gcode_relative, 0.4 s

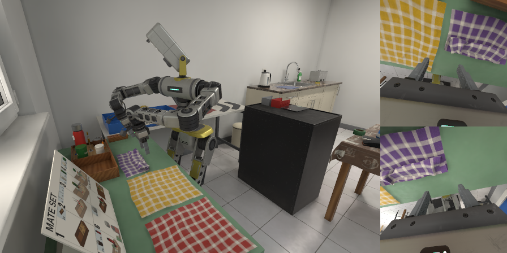R 284 -228 139, -30 11 -95, -34 -94 0, 69. L 369 12 139, -15 6 -99, -34 -94 0, 69. Base. Camera 902 746 592, -73 -58 -35, -62 78 -1

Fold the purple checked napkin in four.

T1 G91 G1 X37.0 Y-3.1 Z-21.9 A-3.9 B-10.3 C0.4 S68.6
T2 G91 G1 X28.8 Y-27.2 Z-21.5 A-2.7 B-7.0 C0.2 S69.1
